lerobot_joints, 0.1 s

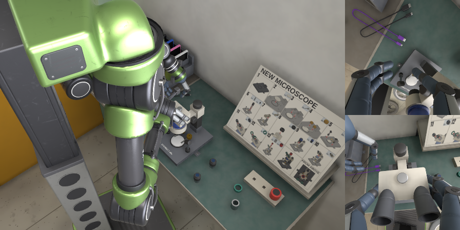R joints -51 -22 117 19 -48 109, 333 59 950, 54 12 -83, 23 -97 0, 85, tips 0 -50 145, 12 52 147, -12 52 147. L joints 6 -16 110 33 -70 122, 402 198 895, 0 0 -100, 68 -73 0, 39, tips 0 29 146, 12 -28 147, -12 -28 147. Torso joints 765. Base. Camera -59 -692 1991, 28 56 -78, 89 -45 0
{"right_j1.pos": -51.1, "right_j2.pos": -22.5, "right_j3.pos": 117.2, "right_j4.pos": 19.4, "right_j5.pos": -47.6, "right_j6.pos": 108.5, "right_grip.pos": 67, "right_thumb_x.pos": 0.0, "right_thumb_y.pos": -49.5, "right_thumb_z.pos": 144.9, "right_index_x.pos": 11.5, "right_index_y.pos": 52.4, "right_index_z.pos": 146.7, "right_middle_x.pos": -11.5, "right_middle_y.pos": 52.5, "right_middle_z.pos": 146.6, "left_j1.pos": 6.0, "left_j2.pos": -16.4, "left_j3.pos": 109.8, "left_j4.pos": 33.0, "left_j5.pos": -70.0, "left_j6.pos": 122.0, "left_grip.pos": 31, "left_thumb_x.pos": 0.0, "left_thumb_y.pos": 28.6, "left_thumb_z.pos": 145.5, "left_index_x.pos": 11.5, "left_index_y.pos": -27.6, "left_index_z.pos": 146.7, "left_middle_x.pos": -11.5, "left_middle_y.pos": -27.8, "left_middle_z.pos": 146.8, "t1.pos": 764.5, "forward.pos": 0.0, "left.pos": 0.0, "turn_left.pos": 0.0}

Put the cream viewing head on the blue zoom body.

{"right_j1.pos": -50.7, "right_j2.pos": -22.4, "right_j3.pos": 115.8, "right_j4.pos": 20.4, "right_j5.pos": -46.5, "right_j6.pos": 107.5, "right_grip.pos": 56, "right_thumb_x.pos": 0.0, "right_thumb_y.pos": -4.6, "right_thumb_z.pos": 133.6, "right_index_x.pos": 11.5, "right_index_y.pos": 13.2, "right_index_z.pos": 140.9, "right_middle_x.pos": -11.5, "right_middle_y.pos": 13.3, "right_middle_z.pos": 140.8, "left_j1.pos": 6.0, "left_j2.pos": -16.4, "left_j3.pos": 109.8, "left_j4.pos": 33.0, "left_j5.pos": -70.0, "left_j6.pos": 122.1, "left_grip.pos": 32, "left_thumb_x.pos": 0.0, "left_thumb_y.pos": 28.9, "left_thumb_z.pos": 145.6, "left_index_x.pos": 11.5, "left_index_y.pos": -27.9, "left_index_z.pos": 146.7, "left_middle_x.pos": -11.5, "left_middle_y.pos": -27.9, "left_middle_z.pos": 146.7, "t1.pos": 764.2, "forward.pos": 0.0, "left.pos": 0.3, "turn_left.pos": 0.0}
